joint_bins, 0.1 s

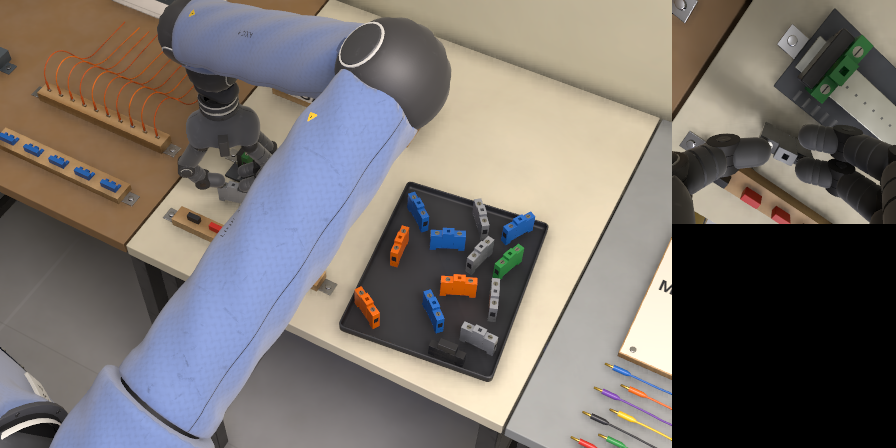R joints 116 -2 -115 104 -60 20 -127, 627 201 861, 0 -1 -100, 79 -61 0, 21, tips 0 -22 159, 15 21 160, -15 21 160. Torso joints 573. Base. Camera 27 -706 2181, 40 44 -80, 72 -69 -2

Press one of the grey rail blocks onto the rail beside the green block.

128 128 128 128 128 128 128 35 128 128 128 128 128 128 128 128 128 128 128 128 128
